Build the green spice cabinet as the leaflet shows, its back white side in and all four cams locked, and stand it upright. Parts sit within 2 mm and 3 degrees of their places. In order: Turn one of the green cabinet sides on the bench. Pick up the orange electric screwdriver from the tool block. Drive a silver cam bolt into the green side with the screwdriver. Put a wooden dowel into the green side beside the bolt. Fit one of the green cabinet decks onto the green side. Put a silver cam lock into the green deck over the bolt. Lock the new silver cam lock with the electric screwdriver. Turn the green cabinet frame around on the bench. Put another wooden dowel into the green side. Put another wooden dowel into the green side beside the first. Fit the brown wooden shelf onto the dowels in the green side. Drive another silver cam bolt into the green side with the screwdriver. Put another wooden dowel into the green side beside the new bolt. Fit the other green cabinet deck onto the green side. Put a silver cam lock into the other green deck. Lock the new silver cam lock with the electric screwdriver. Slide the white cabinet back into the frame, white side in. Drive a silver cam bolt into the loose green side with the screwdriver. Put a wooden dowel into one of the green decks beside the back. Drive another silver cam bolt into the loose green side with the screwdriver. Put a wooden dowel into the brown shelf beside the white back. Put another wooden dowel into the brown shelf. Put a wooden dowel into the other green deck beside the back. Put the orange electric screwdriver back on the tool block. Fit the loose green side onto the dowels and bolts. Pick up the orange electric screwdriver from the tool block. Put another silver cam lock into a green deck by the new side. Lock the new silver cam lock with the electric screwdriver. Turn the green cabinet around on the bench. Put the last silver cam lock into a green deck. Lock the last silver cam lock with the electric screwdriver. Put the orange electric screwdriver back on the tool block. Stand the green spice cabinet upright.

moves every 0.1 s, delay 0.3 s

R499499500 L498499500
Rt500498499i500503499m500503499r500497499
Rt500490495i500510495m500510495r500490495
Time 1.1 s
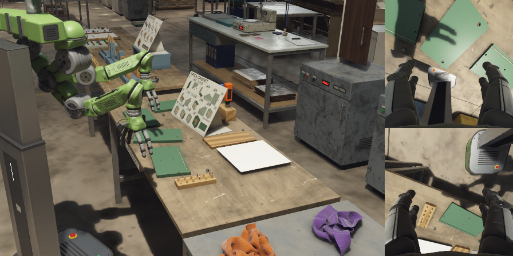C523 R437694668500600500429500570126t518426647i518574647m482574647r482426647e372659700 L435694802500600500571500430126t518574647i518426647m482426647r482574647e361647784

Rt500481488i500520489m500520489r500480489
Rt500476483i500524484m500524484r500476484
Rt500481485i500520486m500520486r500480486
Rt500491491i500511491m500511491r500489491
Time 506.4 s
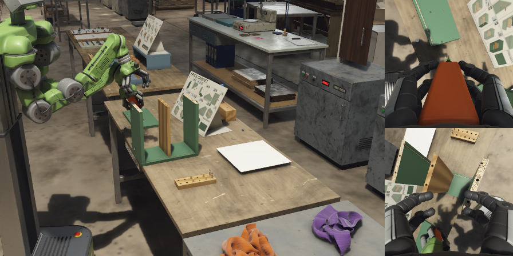C523 R435659755540591491430524432055t518465635i518535636m482536635r482464635e359648721 L419697806529585543595471495035t520524645i518474646m482475646r482526646e333675787

R531508505506511513500 L481517464513512495500
R530509504506511512500 L481517465513511495500
R528510504506510511500 L481517464513511496500
R521508503505507508500 L482516464514511496500
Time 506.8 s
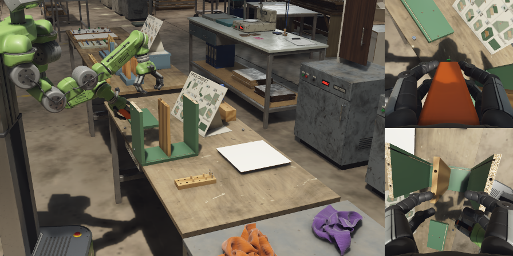C523 R448661757518598493416512448055t518465635i518535636m482536635r482464635e375634724 L411705791544572554590467471035t520524645i518474646m482475646r482526646e318681787

R512505502503504505500 L482517465514512495500
R504503501502502502500 L481517465513512495500
L481517465513511496500
L481517465513511496500
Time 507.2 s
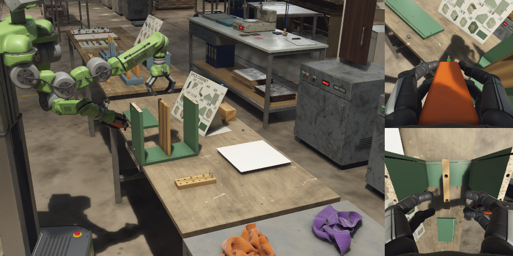C523 R459664759501600499409500460055t518465635i518535636m482536635r482464635e391625726 L404712775559556559580469449035t520524645i518474646m482475646r482526646e311684790

L482518464514511495500
L482518465514511495500
L482517465513511496500
Re498490499 L482517465513511496500e504504491
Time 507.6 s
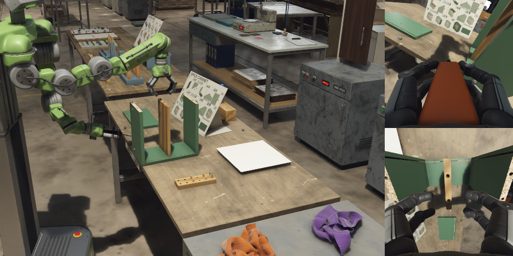C523 R459665759500600500408500461055t518465635i518535636m482536635r482464635e393624726 L396719760573538557567475430035t520524645i518474646m482475646r482526646e312687791

L482517466514511496500e505508481
L483517467514511496500
L485515469512510496500
L489511477508507498500
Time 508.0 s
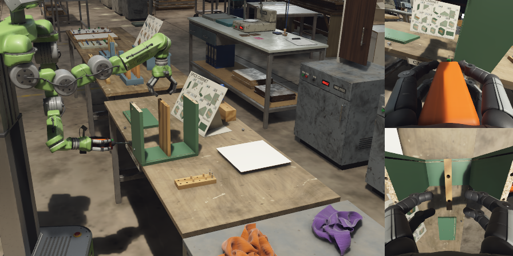C523 R460665759500600500408500460055t518465635i518535636m482536635r482464635e393622726 L389726745585520549552487415035t520524645i518474646m482475646r482526646e314690785

L493507486505504499500
L496502493503502500500
hold
hold
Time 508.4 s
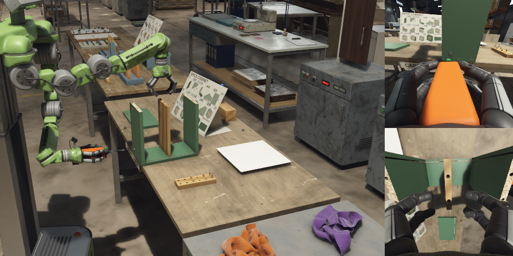C523 R459665759500600500408500460055t518465635i518535636m482536635r482464635e392621726 L383732733591508540540498408035t520524645i518474646m482475646r482526646e315693777

hold
hold
hold
R498499499 L500500501
R497499499
